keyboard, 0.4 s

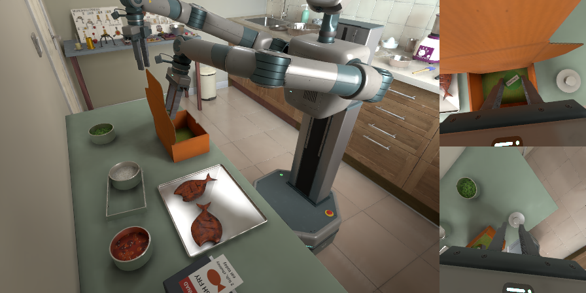R -332 363 1086, 0 100 0, 36 0 93, 34. L -202 487 886, -30 94 -16, -48 0 88, 48. Base. Camera 1477, 0 60 80, 100 0 0

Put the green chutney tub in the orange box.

L> a10 f38 w3 x1
